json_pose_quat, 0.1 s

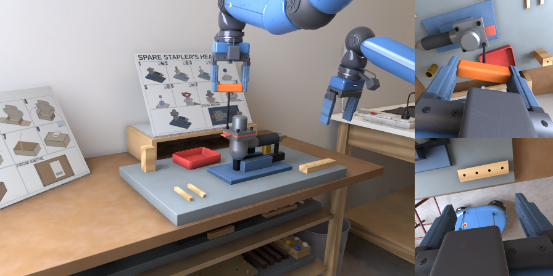R 525 -169 203, 20 0 -98, -3 -100 0, 94. L 694 102 288, 1 0 -100, 44 90 0, 75. Base. Camera -102 741 419, 79 -56 -27, -58 -82 2
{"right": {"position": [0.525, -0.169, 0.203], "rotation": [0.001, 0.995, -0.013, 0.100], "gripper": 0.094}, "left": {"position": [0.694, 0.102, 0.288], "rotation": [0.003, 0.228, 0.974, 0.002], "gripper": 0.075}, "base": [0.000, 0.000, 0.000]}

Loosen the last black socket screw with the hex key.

{"left": {"position": [0.695, 0.102, 0.294], "rotation": [0.001, 0.202, 0.979, -0.002], "gripper": 0.065}}
